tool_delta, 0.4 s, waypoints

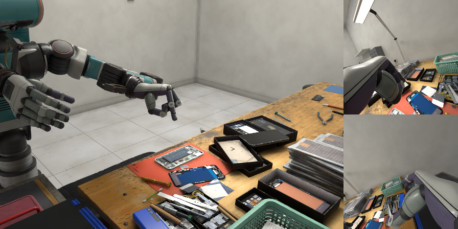R -226 223 596, 88 43 18, 24 -10 -97, 93, tips 15 -10 122, 21 103 119, 4 105 123, -13 105 119, -28 101 98. L 7 311 740, 49 77 -40, -84 54 0, 0, tips 21 -45 80, 18 -50 119, 6 -37 87, -9 -32 78, -19 -32 71. Camera 474, 0 38 93, 100 -1 0

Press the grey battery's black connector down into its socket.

R500500500 L437544552477482498500t500500501i500501500m500500500r500500500l500500500
